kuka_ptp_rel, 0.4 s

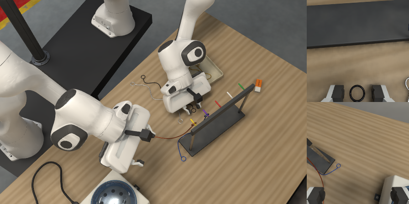R joints 148 13 -139 151 -30 -14 -145, 580 -220 270, 75 13 -64, 17 -98 0, 80. L joints 136 -68 -116 124 -145 37 -91, 604 86 17, 65 -34 -68, -46 -89 0, 33. Camera 782 -449 1162, -26 37 -89, 86 51 -4

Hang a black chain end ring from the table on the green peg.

R: PTP_REL {A1 -0.09, A2 -0.06, A3 0.08, A4 -0.03, A5 0.02, A6 -0.01, A7 -0.04}
L: PTP_REL {A1 0.22, A2 -0.35, A3 -0.25, A4 -0.24, A5 -0.35, A6 0.07, A7 0.10}
L: GRIP(26.8)
